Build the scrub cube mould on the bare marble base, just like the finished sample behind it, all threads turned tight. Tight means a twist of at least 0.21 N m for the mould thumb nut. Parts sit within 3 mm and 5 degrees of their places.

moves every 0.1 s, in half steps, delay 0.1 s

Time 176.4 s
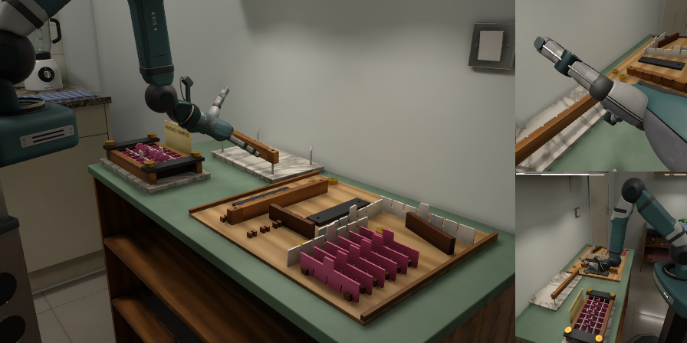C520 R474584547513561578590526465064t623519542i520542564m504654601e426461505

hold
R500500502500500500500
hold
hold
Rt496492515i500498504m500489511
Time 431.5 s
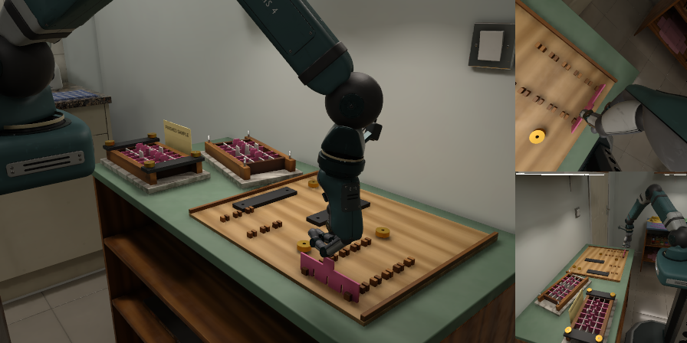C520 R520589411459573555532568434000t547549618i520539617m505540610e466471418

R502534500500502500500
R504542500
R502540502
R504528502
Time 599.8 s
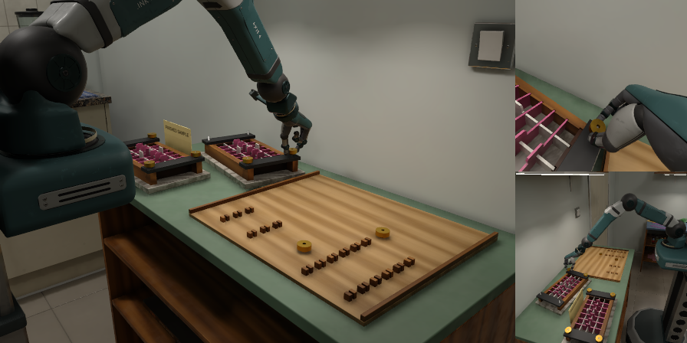C520 R520592549484593533589499546010t513530624i515566625m506545564e468481467

R500506492535536516500
R500504496519520509500
R500502498
hold
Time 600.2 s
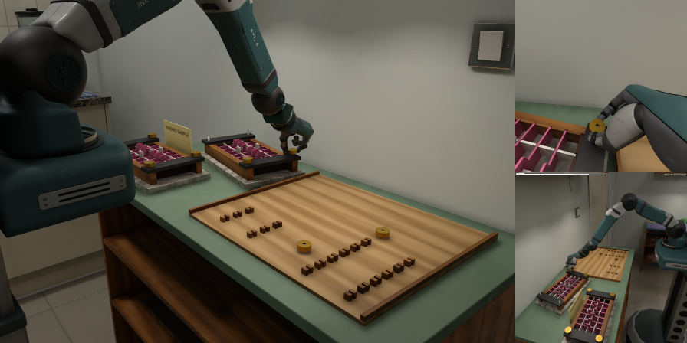C520 R521592549484585550595500530010t514530624i515566625m506545564e469481467

hold
Rt501506499i501494499
Rt500501500i500499500
Rt500498500i500502500
Rt500496500i500504500
Rt500492500i500506500m500499502
Rt501493500i500506500m500499505
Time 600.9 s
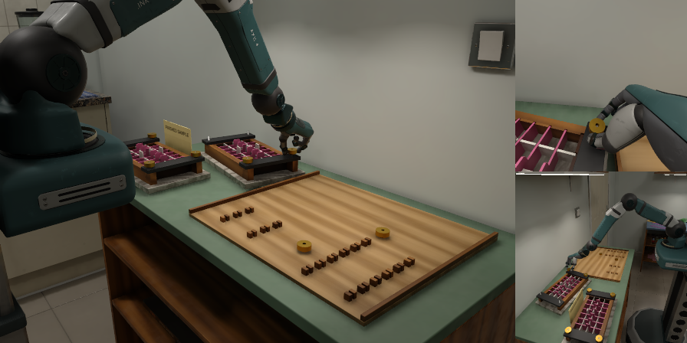C520 R521593549484585550595500531017t514526624i515571625m506545564e469481467

Ri500502500m500500506
Rm500500506
Rm500500506
Ri500499500
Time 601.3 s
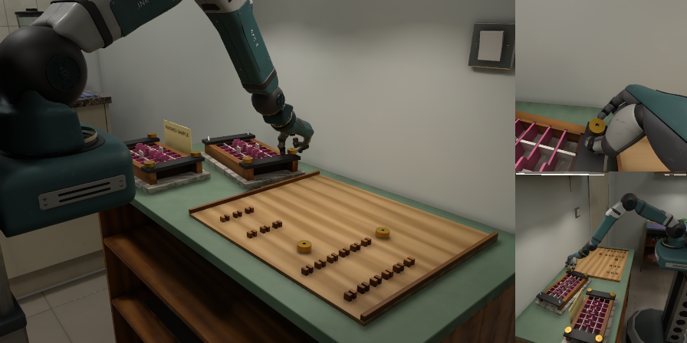C520 R521592549484585550595500531022t515521624i515573625m506544572e469481467

hold
hold
R500500502492492496500
R500498506475476488500
R500498508463462484500
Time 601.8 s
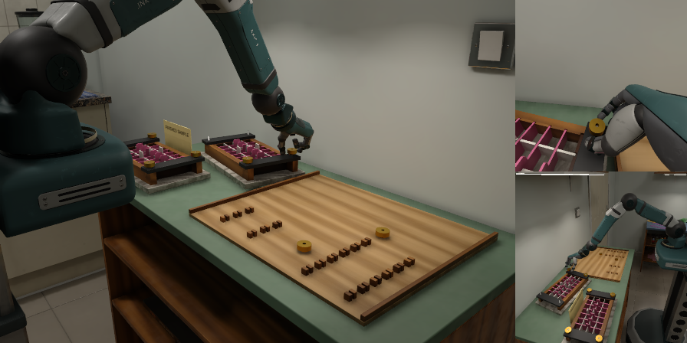C520 R521593549484587546594499534022t515521624i515572625m506544574e469481467

R500496508461456482500
R500498506467456480500
R498498506471456478500
R496498506473456478500
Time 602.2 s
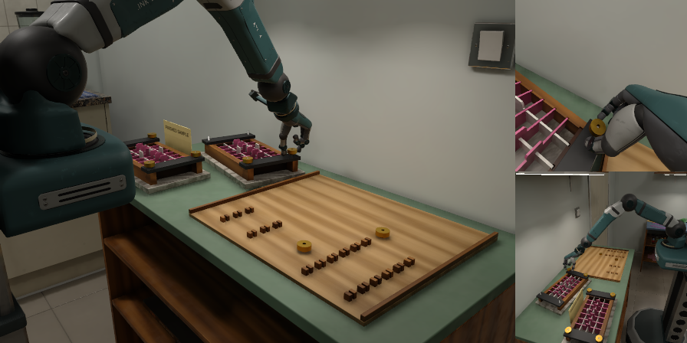C520 R521592550487598517579500562022t515521624i515572625m506544574e468483468

R496496504477456477500
R498496504483464481500
R498498502491480489500
hold
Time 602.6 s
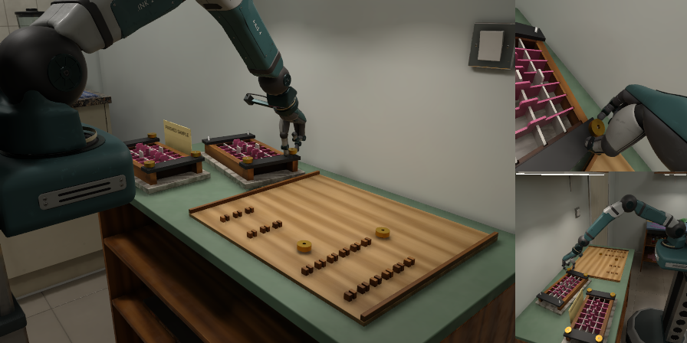C520 R521592550499600500559500581022t515521624i515572625m506544574e468483469

hold
hold
R490498495
R485498487
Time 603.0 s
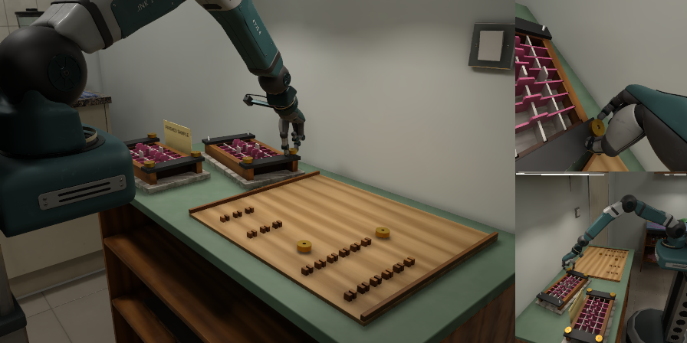C520 R520592550500600500558500582022t515521624i515572625m506544574e467483469

R496498470500502500500
R513500455500506500500
R509500448500506500500i500494499
R493500453i500490499
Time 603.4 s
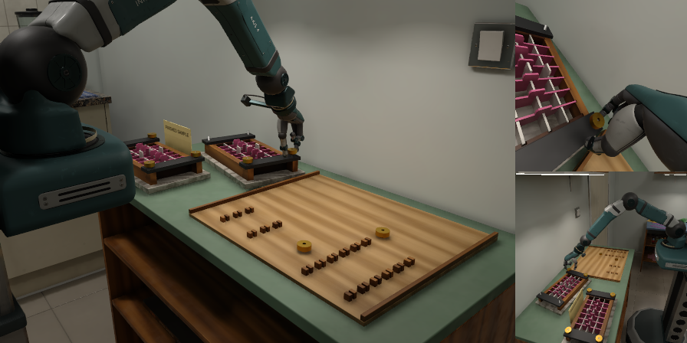C520 R520592544500600500560500580025t515521624i514579626m506544574e468478466

R475500478i501490499
R468502506500496500500i501496500
R468502530500492500500i500501500
R475500547498492500500
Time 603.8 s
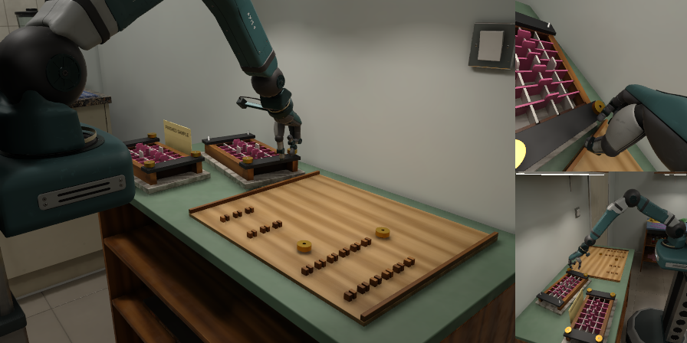C520 R515592540500600501559499581019t515521624i515567625m506544574e465476465

R489502553498494500500i500507501
R507502547500496500500i499509502
R523502519500502500500
R532498494500506500500i500501500
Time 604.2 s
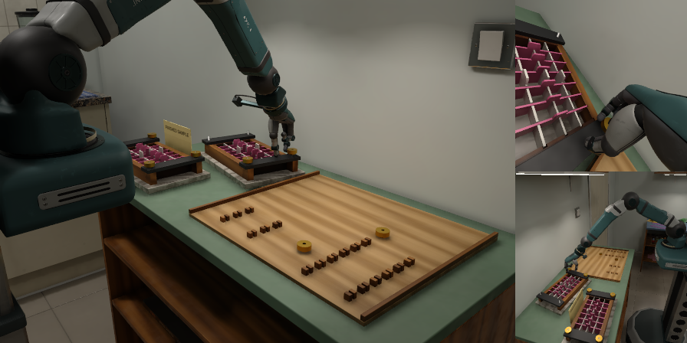C520 R514592550500600500555500583022t515521624i515573626m506544574e465481469

R532500470500508500500i500499500
R527500454500508500500i500498499
R511500447500506500500
R495500452500504500500i500490499
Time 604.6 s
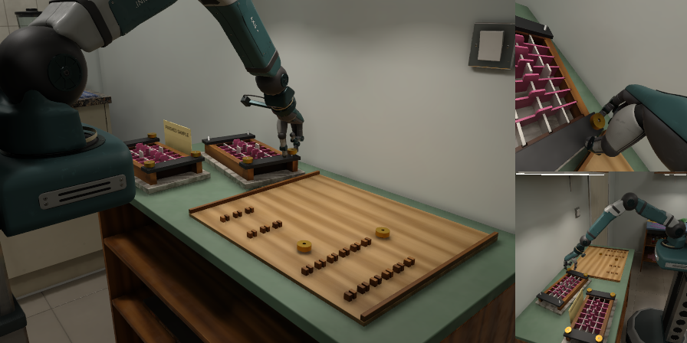C520 R520592544500600500560500580026t515521624i514580626m506544574e468478466

R477500477500500500500i501490499
R466502504500494500500
R466500530500492500500i501500500
R473500546500490500500i500503501
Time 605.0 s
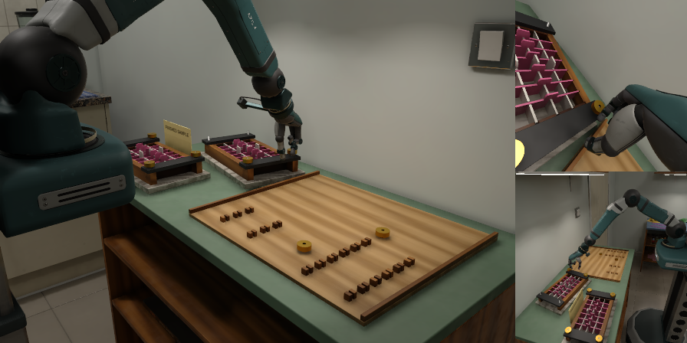C520 R515592540500600500559499581019t515521624i515567624m506544574e465476466

R489502553i500507501
R507504547i499509502
R523502521500502500500
R532498494500504500500i500501500
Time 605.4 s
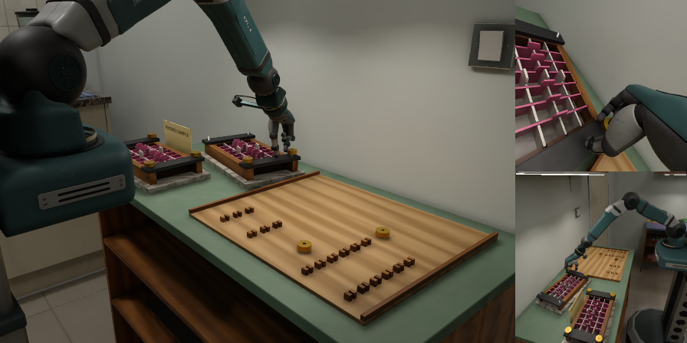C520 R514592550500600500556500583022t515521624i515573626m506544574e465481469

R532498470500508500500i500498499
R527500454500508500500
R511500447500506500500
R495500452i500490499
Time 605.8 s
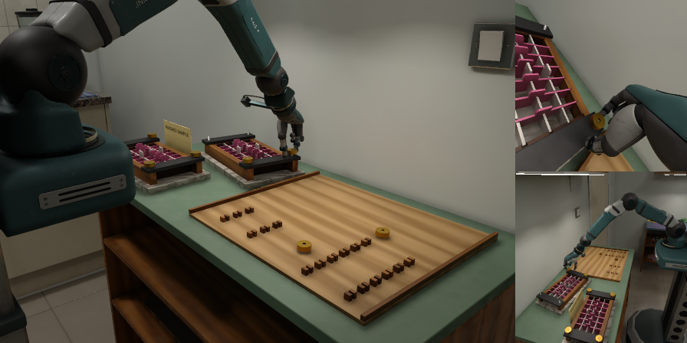C520 R520592544500600500560500580025t515521624i515580626m506544574e468479466

R475500476i501490499
R466500506500494500500
R468500532500492500500i500500501
R473502546498492500500i500504501
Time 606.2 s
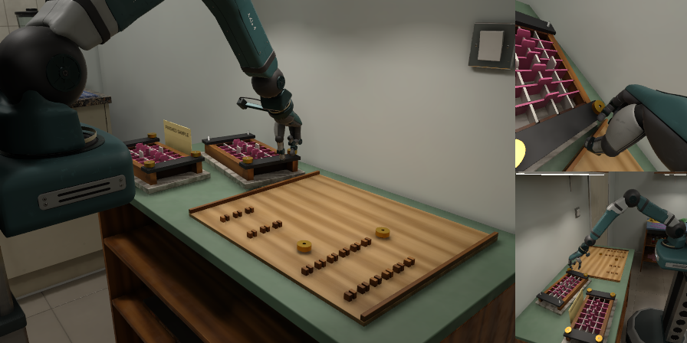C520 R515592540500600501558499581019t515521624i515567624m506544574e465476466

R489502551498494500500i500508502
R507502545500496500500i499510501
R523502521500502500500i499505500
R530500496500506500500i500500499
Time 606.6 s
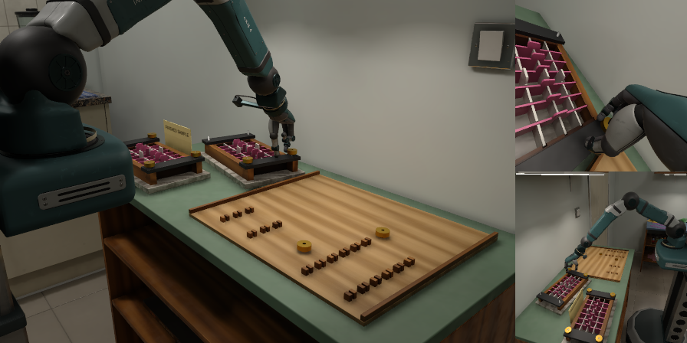C520 R515592550500600500555500583022t515521624i515573626m506544574e465481469

R532500470500508500500i500498500
R527500454500508500500
R511500447500506500500
R495500450500504500500i500491499
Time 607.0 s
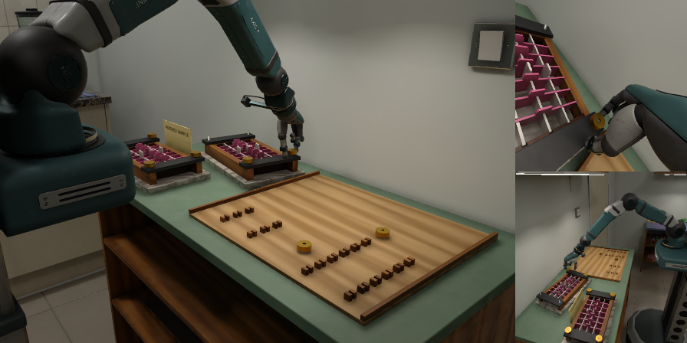C520 R520592544500600500560500580025t515521624i514580626m506544574e468479466

R475500476500500500500i501490499
R466500506500494500500
R468500532498492500500i501500500
R473502546498492500500i500503501
